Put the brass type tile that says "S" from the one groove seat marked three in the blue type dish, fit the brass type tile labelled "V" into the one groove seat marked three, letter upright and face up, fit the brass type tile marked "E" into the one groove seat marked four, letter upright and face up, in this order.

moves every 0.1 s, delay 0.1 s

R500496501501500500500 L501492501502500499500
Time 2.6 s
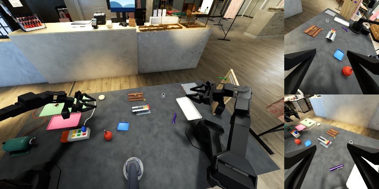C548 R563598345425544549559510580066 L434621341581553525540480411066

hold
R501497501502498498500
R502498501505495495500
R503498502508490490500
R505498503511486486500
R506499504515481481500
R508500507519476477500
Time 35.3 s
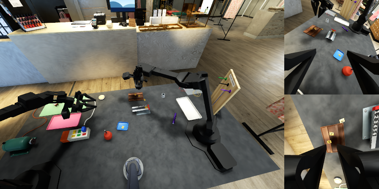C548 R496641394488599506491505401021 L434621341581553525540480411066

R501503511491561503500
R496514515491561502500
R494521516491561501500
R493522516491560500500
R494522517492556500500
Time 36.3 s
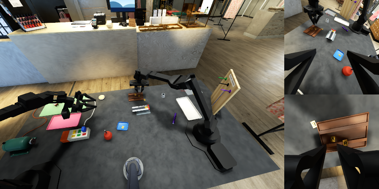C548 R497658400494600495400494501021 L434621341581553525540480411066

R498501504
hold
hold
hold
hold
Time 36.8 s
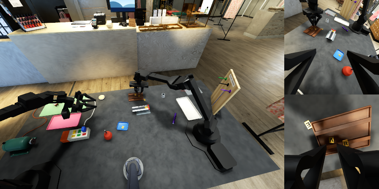C548 R496662401493600495401493508021 L434621341581553525540480411066

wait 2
R498490500502500502500
R496487499502500503500
R495488497
R495489495
R495495494501500502500
R496499494501500501500
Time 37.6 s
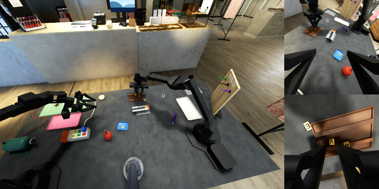C548 R496664400493600495401494508021 L434621341581553525540480411066

R496498496
R497498498
R497496499
hold
hold
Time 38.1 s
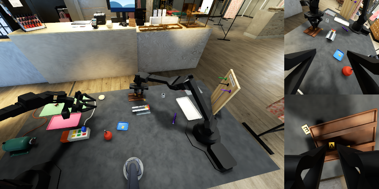C548 R496666398493600495401494508021 L434621341581553525540480411066

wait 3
R497495500
R497498500501500500500
R498502499
R498506499500501499500
R497504499
R497502499
R497502499
hold
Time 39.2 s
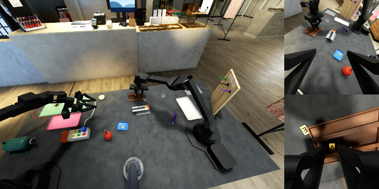C548 R496668398494600495401495509021 L434621341581553525540480411066

hold
R497502499501500500488
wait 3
R497502499500500500497
hold
hold
R495488501502499502500
R492474502503499504500
R491463500
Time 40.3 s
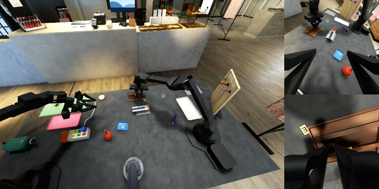C548 R496668399495600495401495509011 L434621341581553525540480411066

R490452496
R487440490504497505500
R486433482504493505500
R487439477503483505500
R488449474503471505500
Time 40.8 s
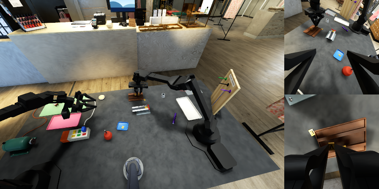C548 R495658395495600494400496506011 L434621341581553525540480411066

R488462474504458507500
R487471475505449508500
R487478474504443508500
R487482474504440508500
R488483473504440508500
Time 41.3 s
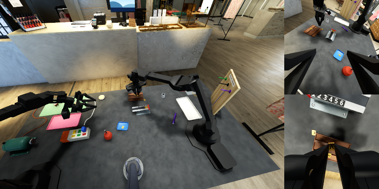C548 R492651386495600493412492453011 L434621341581553525540480411066

R488483473504440509500
R487482473504440510500
R487482474504439510500
R487482475504439510500
R487482475504439510500
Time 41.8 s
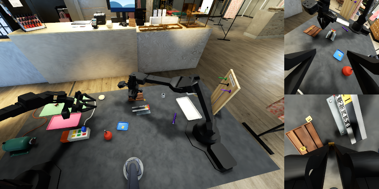C548 R488652376494599489479488403011 L434621341581553525540480411066

R488482474504440511500
R489483473503440511500
R489484472503440511500
R488485472503440511500
R487489472503440511500
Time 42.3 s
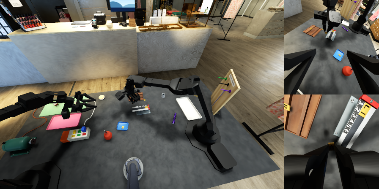C548 R484652365495599486568493427011 L434621341581553525540480411066

R488494473502442511500
R490497476501450509500
R493500481501460508500
R497504489501475505500
R500507495
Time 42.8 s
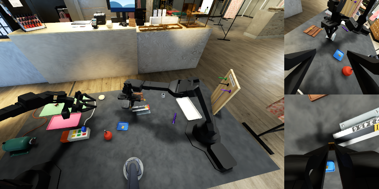C548 R481653356495598483599503489011 L434621341581553525540480411066

R501506499
R500503500
R499500501
R499498501
hold
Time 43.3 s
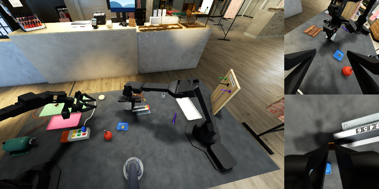C548 R482657356495598483600504496011 L434621341581553525540480411066

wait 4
R498492501502500502500
R498489501503500503500
R499489501504500503500
R500490499504500503500
R499489499504500503500
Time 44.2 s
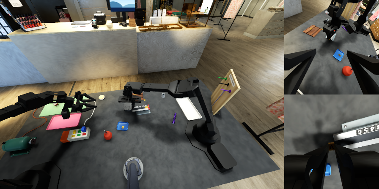C548 R482658356496599485600504496011 L434621341581553525540480411066

hold
hold
R497483499503501504500
hold
hold
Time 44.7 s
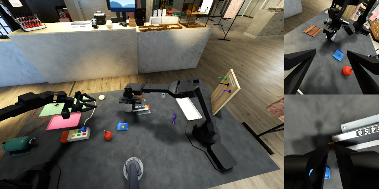C548 R483659356496599487600503496011 L434621341581553525540480411066

R496486499
R496489499501500503500
R497494499500500502500
R498498498
R498499497
R498500497
hold
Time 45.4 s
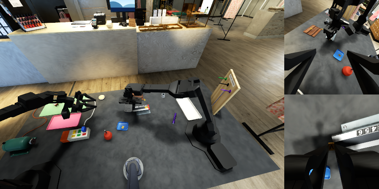C548 R482660356495599487600504495011 L434621341581553525540480411066

hold
R497495499500499501500
R496492500
R498494500
R500497500499499500500
R499498500
R498499501500500501500
hold
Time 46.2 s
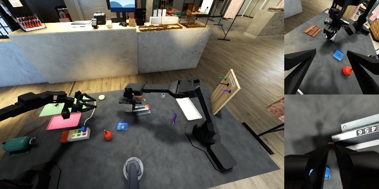C548 R483659356496599487600504496011 L434621341581553525540480411066

hold
R496495503501499502500
R495492504501497503500
R496492505501493503500
R497491505502490503500
R500488505502489503500
R502486505502489503500
R503485505502490503500
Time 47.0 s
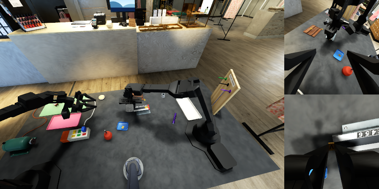C548 R483659356496599487600504505011 L434621341581553525540480411066

R505485506502492503500
R505485506502495503500
R504485506502497503500
hold
hold
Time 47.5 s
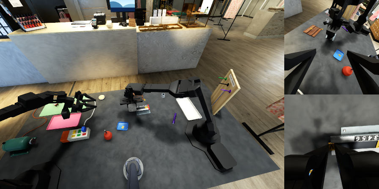C548 R484660356498599487599504516011 L434621341581553525540480411066

hold
R501485505
R502486505
R505486505
R507486505501501503500
R508486505
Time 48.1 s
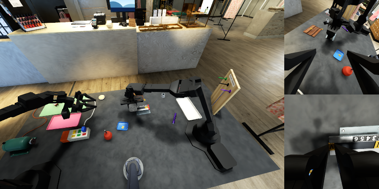C548 R485660356498599487598504517011 L434621341581553525540480411066

R507486505
R504486504
hold
hold
hold
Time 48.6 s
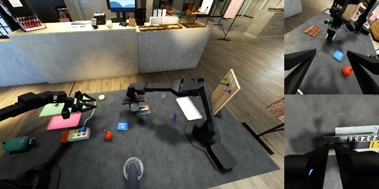C548 R488660357498599487599504516011 L434621341581553525540480411066

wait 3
R502488504501500502511
R505490504501500501500
R507490504501500500500
R507491503501500499500
R509493503501500496500
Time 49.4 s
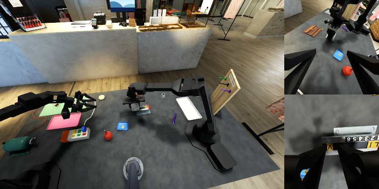C548 R489660357498599487599504516022 L434621341581553525540480411066

R511495502502500494500
R513495503502500492500
R513495504502500491500
R513495503502500491500
R514494504502500491500
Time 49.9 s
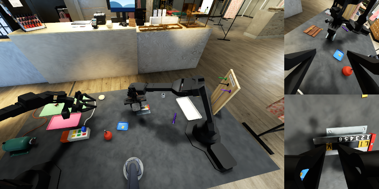C548 R493659358507599488598495517022 L434621341581553525540480411066

R514492505502500493500
R514491506502500495500
R514491507502500498500
R514491507
R515491507
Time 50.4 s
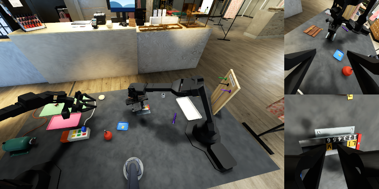C548 R499659358517598490597485517022 L434621341581553525540480411066

R514491506
R515491506502500503500
R515492506
R515492506
R514492505
